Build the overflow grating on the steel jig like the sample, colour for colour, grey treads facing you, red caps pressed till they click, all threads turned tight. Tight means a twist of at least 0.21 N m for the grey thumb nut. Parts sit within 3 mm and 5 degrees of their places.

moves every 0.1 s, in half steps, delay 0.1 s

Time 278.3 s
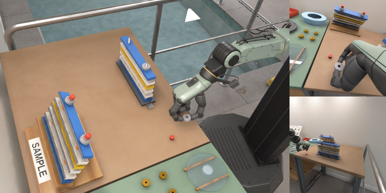C549 R553697397506594466402500481013t523533628i523577631m508553577r486551569e657644461

R464420589500492498500i501495498m500500499r500500499
R459422592502492498500t500504499i501494498r500500498
R453426590502492500500t500504498i501493497r500501498
R447434591502492500500m500501499
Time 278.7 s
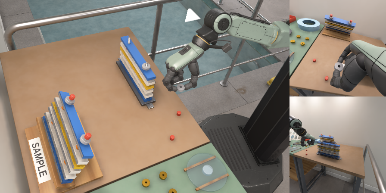C549 R547681414508594466403500476013t523534629i523577631m508553577r486551569e653644459

R436442593500490498500
R426454591500488498500
R417466589502488498500
R409476584502490498500
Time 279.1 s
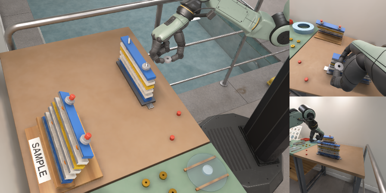C549 R534667434510594467405499470013t523534628i523577631m508554576r486552568e634642461

R406484581502490500500
R407490577502490500500
R412496570502490500500
R427504557502494502500
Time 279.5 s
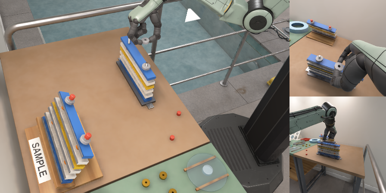C549 R512663454514594468408500460013t523534628i523577631m508554576r486552568e610634469

R447510540500496502500
R471512521
R488510508
R498508502
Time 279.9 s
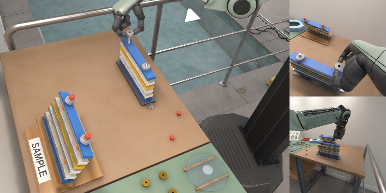C549 R500664464515594468410500456013t523534628i523577631m508554576r486552568e598626475

R500502500t500502499i501496498
R500502498502500500500t500500499i501497499m500499501r500499501
R500500498m500499502r500499502
Rm500499503r500499503
